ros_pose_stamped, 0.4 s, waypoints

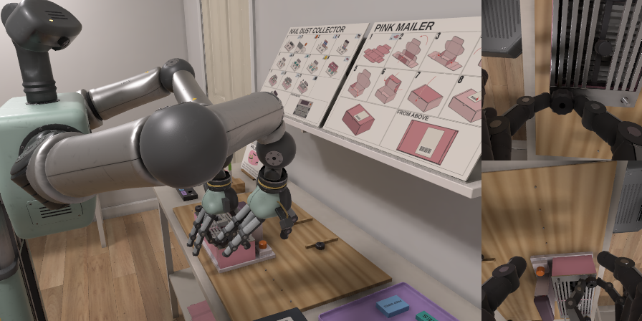R 465 -268 175, 1 25 -97, -100 1 -1, 74, tips 0 -47 145, 23 102 129, 0 45 146, -23 102 129. L 411 -119 107, 0 0 -100, 100 -1 0, 19, tips 0 20 144, 23 -81 144, 0 -17 146, -23 -78 145. Base. Camera 145 -936 614, 35 88 -32, 92 -39 -4
right_pose: {position: {x: 0.4648, y: -0.2683, z: 0.1747}, orientation: {x: -0.698, y: 0.705, z: 0.086, w: 0.091}}
right_gripper: {position: 0.0744}
right_thumb: {thumb_x: 0.0000, thumb_y: -0.0470, thumb_z: 0.1448}
right_index: {index_x: 0.0230, index_y: 0.1024, index_z: 0.1290}
right_middle: {middle_x: 0.0000, middle_y: 0.0451, middle_z: 0.1465}
right_ring: {ring_x: -0.0230, ring_y: 0.1025, ring_z: 0.1293}
left_pose: {position: {x: 0.4112, y: -0.1189, z: 0.1074}, orientation: {x: -0.710, y: -0.704, z: 0.001, w: 0.002}}
left_gripper: {position: 0.0193}
left_thumb: {thumb_x: 0.0000, thumb_y: 0.0199, thumb_z: 0.1444}
left_index: {index_x: 0.0230, index_y: -0.0808, index_z: 0.1444}
left_middle: {middle_x: 0.0000, middle_y: -0.0171, middle_z: 0.1461}
left_ring: {ring_x: -0.0230, ring_y: -0.0784, ring_z: 0.1452}
base: {forward: 0.0000, left: 0.0000, turn_left: 0.000}

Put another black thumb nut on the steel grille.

right_pose: {position: {x: 0.5214, y: -0.2400, z: 0.1488}, orientation: {x: -0.682, y: 0.713, z: 0.106, w: 0.121}}
right_gripper: {position: 0.0545}
right_thumb: {thumb_x: 0.0000, thumb_y: -0.0353, thumb_z: 0.1447}
right_index: {index_x: 0.0230, index_y: 0.1017, index_z: 0.1296}
right_middle: {middle_x: 0.0000, middle_y: 0.0334, middle_z: 0.1465}
right_ring: {ring_x: -0.0230, ring_y: 0.1024, ring_z: 0.1295}
left_pose: {position: {x: 0.4113, y: -0.1200, z: 0.1076}, orientation: {x: -0.710, y: -0.704, z: 0.001, w: 0.002}}
left_gripper: {position: 0.0206}
left_thumb: {thumb_x: 0.0000, thumb_y: 0.0210, thumb_z: 0.1444}
left_index: {index_x: 0.0230, index_y: -0.0813, index_z: 0.1440}
left_middle: {middle_x: 0.0000, middle_y: -0.0183, middle_z: 0.1461}
left_ring: {ring_x: -0.0230, ring_y: -0.0788, ring_z: 0.1450}
